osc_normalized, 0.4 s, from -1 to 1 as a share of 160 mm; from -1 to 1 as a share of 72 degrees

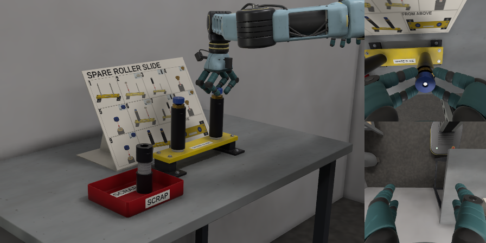R 368 -300 316, 0 0 -100, 0 100 0, 112, tips 19 -66 131, 19 66 131, -19 66 131, -19 -66 131. L 503 260 182, 0 0 -100, -7 -100 0, 22, tips 19 19 109, 19 -19 109, -19 -19 109, -19 19 109. Base. Camera -435 1472 523, 64 -72 -27, -74 -67 2

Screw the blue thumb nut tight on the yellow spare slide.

[0.000, 0.000, 0.000, 0.000, 0.000, 0.000, -1.00, 0.000, 0.000, 0.000, 0.000, 0.000, 0.000, 0.000, 0.000, 0.000, 0.000, 0.000, 0.000, -0.004, -0.002, 0.003, -0.001, 0.001, 0.711, 0.59, 0.000, 0.000, 0.000, 0.000, 0.000, 0.000, 0.000, 0.000, 0.000, 0.000, 0.000, 0.000, 0.000, 0.000, 0.000]
